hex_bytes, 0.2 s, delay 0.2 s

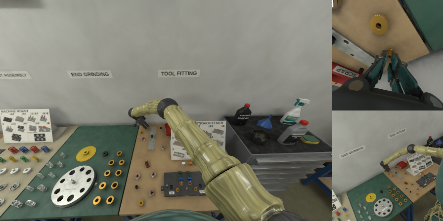R -202 785 823, 36 90 22, -53 0 85, 12. Base. Head -17 36. Camera 1698, 0 58 81, 100 0 0

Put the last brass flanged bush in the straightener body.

78A7B77048137FE834FFF800800800800800
